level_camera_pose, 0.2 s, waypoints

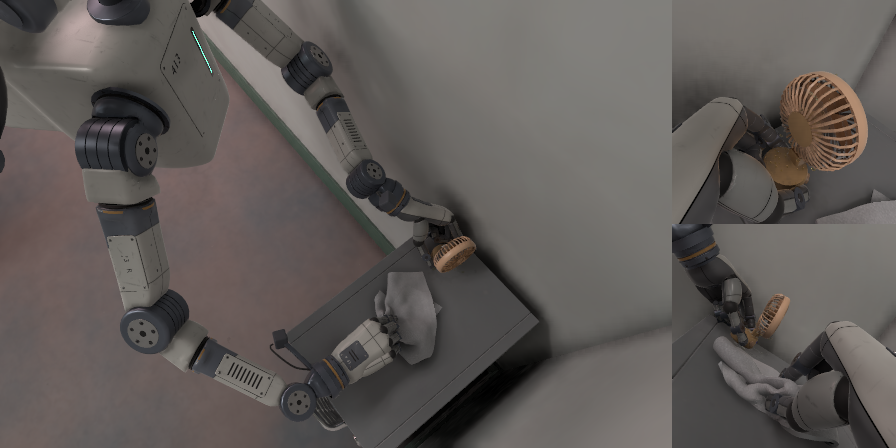R 41 831 145, 54 73 42, 61 -68 41, 0, tips 17 37 125, 16 56 127, 6 45 63, -10 43 56, -22 42 51. L 154 840 276, 25 63 -73, -96 7 -26, 21, tips 17 -22 124, 15 -72 125, 6 -45 63, -10 -43 56, -22 -41 51. Camera 855, -7 92 39, 100 7 0
R510708286554573542561432541000t500500500i500500500m500500500r500500500l500500500 L539710319525563427404507474021t500500500i500500500m500500500r500500500l500500500

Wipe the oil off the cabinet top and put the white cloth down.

R511708286554574541561432541000t504542477i509457474 L539710319524564427404507474006t502466488i505533488l501501501
